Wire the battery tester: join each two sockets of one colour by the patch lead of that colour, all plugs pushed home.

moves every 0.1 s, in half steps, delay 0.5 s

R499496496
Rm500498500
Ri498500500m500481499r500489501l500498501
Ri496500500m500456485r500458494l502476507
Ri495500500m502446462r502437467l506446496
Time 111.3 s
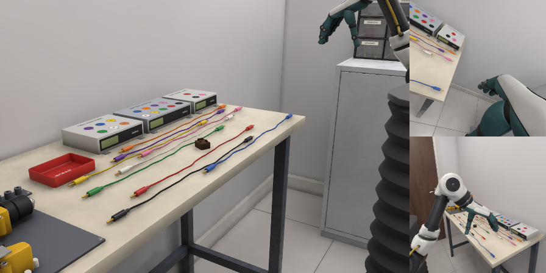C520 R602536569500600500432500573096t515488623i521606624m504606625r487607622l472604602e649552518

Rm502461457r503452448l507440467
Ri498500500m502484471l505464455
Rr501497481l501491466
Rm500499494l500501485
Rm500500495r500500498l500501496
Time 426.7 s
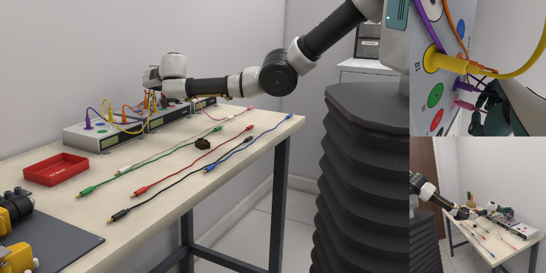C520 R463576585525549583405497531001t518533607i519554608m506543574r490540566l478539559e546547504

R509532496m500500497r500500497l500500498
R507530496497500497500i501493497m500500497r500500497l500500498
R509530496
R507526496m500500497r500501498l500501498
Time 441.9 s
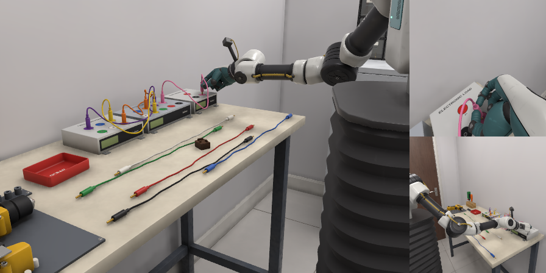C520 R495580609419559498496499600002t519534607i519556608m506546562r490543556l478542551e591546527

Rt500510495
Rt500509495
Rt500512493i501489493
Rt500513493i501488493
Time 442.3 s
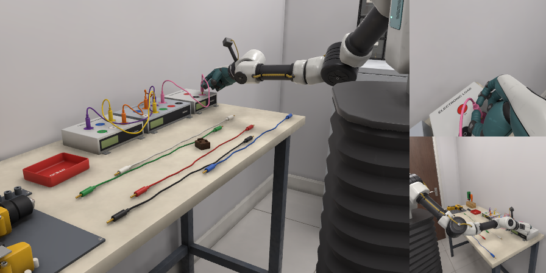C520 R495580609419559498496499600002t519534606i518557608m506546563r490543556l478542551e592546527

R501500496t501515492i502487492
R501502496498502499500t501514492
R501506498
R502508499t501517489i501485489
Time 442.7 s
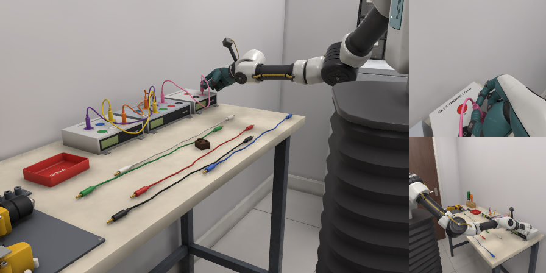C520 R495580609419559498496499600002t519535606i520557608m506546563r490543556l478542551e592547527

R503512497501500498500t502520487i502482487
R503514497t502522485i503480485
Rt502525482i505478483
Rt501527479i506477481
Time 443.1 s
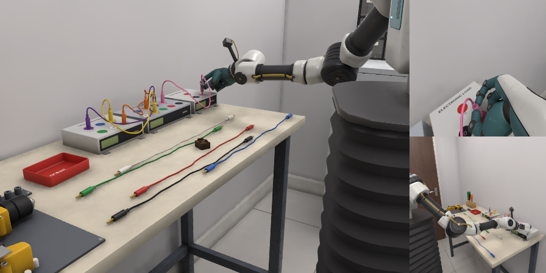C520 R495580609419559498497499600001t519535606i521556608m506546563r490543556l478542551e591547527

Rt501527480
R501504496
Rt500527479
hold
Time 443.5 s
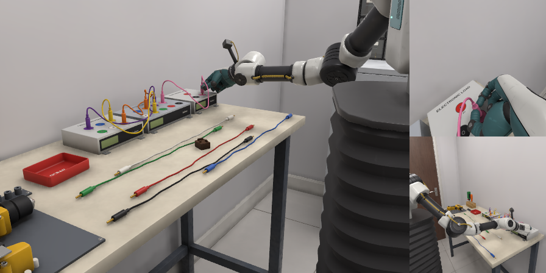C520 R496582609420559498497499600001t521535607i519556608m506546563r490543556l478542551e591547527

hold
hold
hold
hold
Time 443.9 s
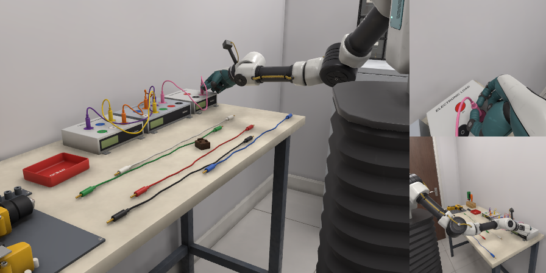C520 R496582609420559498497499600001t522535607i519556608m506546563r490543556l478542551e591547526

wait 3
R499500496t499517490i503485491
R499498496500500500500t500502499i500498499
R499496498t500498500i500502500
R499494498t500496500i499504500
R497488497t500496500
R497482497
R497478497501498502500t499500500i500501500m500499503r500499502l500499501
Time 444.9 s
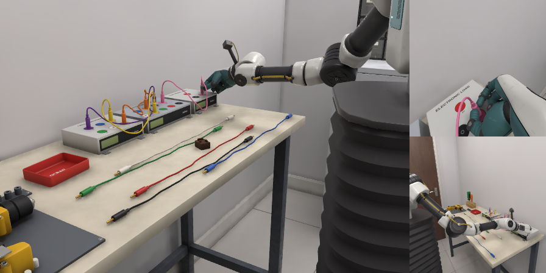C520 R496582609420559498497499600001t522535607i519556608m506546563r490543556l478542551e591547526

R497478497t498501500i500501500m500499506r500497503l501498505
R497478497t497502500m500500506r500498506l500499503
R497478497t497501499m500500506r500499504l501498503
Rm500500502l501498503
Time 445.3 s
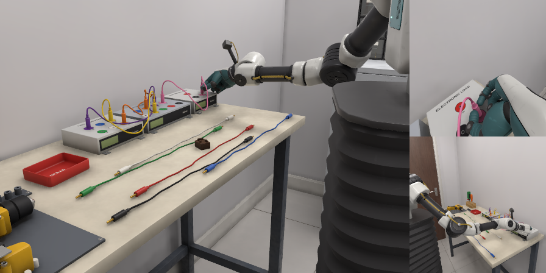C520 R495582609420559498497500600006t522531607i518560608m506546563r490543556l478542551e591547527

Rt499501500m500500502r500500502
Rm500500502r500500502
Rr500500502l500500502
Rm500500502r500500502
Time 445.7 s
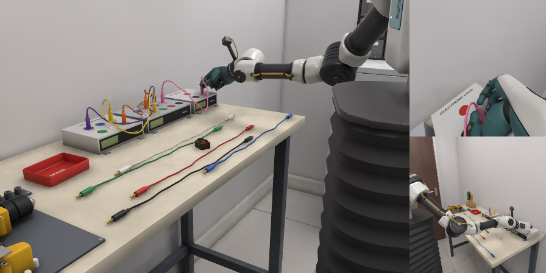C520 R494578609419559497496499600006t520532607i518561608m506545568r490540560l478540554e591546527

Rt500504500i501495500m500499502r500500502l500501502
R503494497
R505494497i500495500r500500501
Rt500497500i500495500
R503498497i500495500
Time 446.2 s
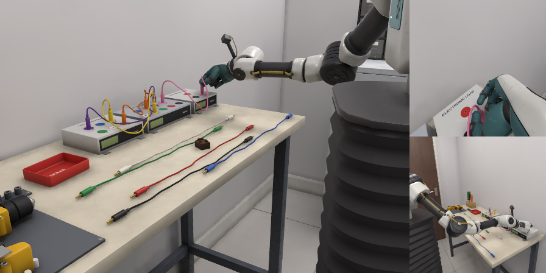C520 R494577609419559497496499600005t518533607i518561608m506544573r490540564l479538558e591546528

Rt500499499i500499499
R503504497t500505498i501498498m500500498r500500498l500500498
R503510497499502498500t500504498m500500497r500500497
R503516497i500498499m500500497r500500497l501500497
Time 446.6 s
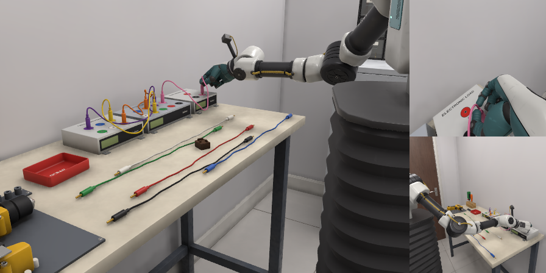C520 R494577609419559498496499600000t518536607i519556608m506543574r490540566l479539560e592546528

R503518495t500503499m500500497r500500497
R505522495499500498500i500497499m500500497r500500497l501501498
R505530495t499503499m500500497r500500497l500500498
R507536496497502495500t500504499i501496499m500500497r500500497l500500498
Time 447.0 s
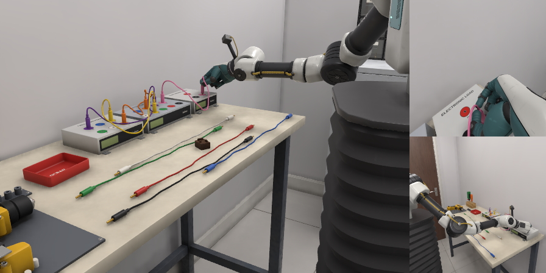C520 R495578609419559498496499600000t518535606i519553607m506543573r490540565l478539559e592546528

R507542496495502495500t500505498m500500497l500500498
R508544494i500496499m500500497r500501498l500501498
Rt499506498m500500497r500501498l500501498
R508526494497502497500m500501498l500501498
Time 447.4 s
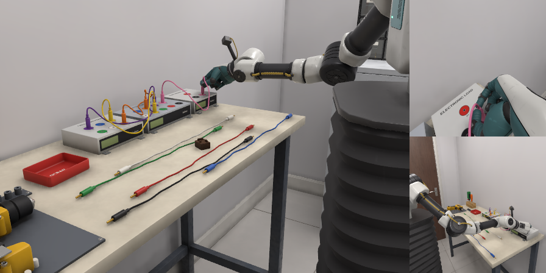C520 R495579609419559498496499600000t518536605i519553606m506543569r490540561l479540556e591546527

R507510496498500499500m500501498r500501499
R507502498
R505502497
Ri501496499m500501500r499501499l500501499
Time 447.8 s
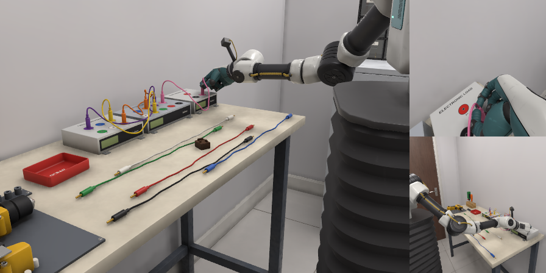C520 R494580609420559498496499600000t519536605i520553605m507543565r490540558l479540553e589546527

hold
hold
R503500497t499505498i500497499m500500501r500501500l500500501
R503498497500500500500t499500499i499503500m500499505r500499504
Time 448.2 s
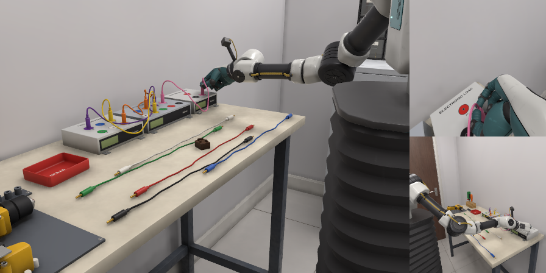C520 R494580609420559497496500600000t519536606i519552606m507544563r490541557l478541552e590546527

R503496497501500502500t499495501i498510501m500500507r500498508l501498504
R503496497t499493500i498511501m500499505r500499506l501497507
R508496494t499494501i498510501m500500503r500500503l501498506
R513494489501500498500t500497500i500504500m500500502r500500502
R521494483506494485500i500501500m500499504r500500502l500500502
